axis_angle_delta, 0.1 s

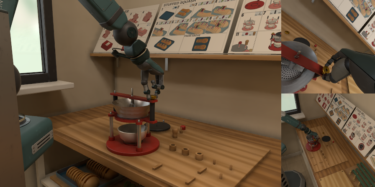R 349 -369 224, 0 0 -100, 59 -81 0, 11, tips 9 29 125, 19 65 125, 6 44 71. Base. Camera -472 -366 382, 98 4 -18, 4 -100 0

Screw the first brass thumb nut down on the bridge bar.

position: 0.0 0.0 0.1; rotation: -0.38 0.60 -0.70 0.2; gripper: 0.0; thumb: 0.7 0.5 -0.1; index: -0.3 -0.4 -0.1; middle: 0.0 0.0 0.0
base: 0.0 0.0 0.0
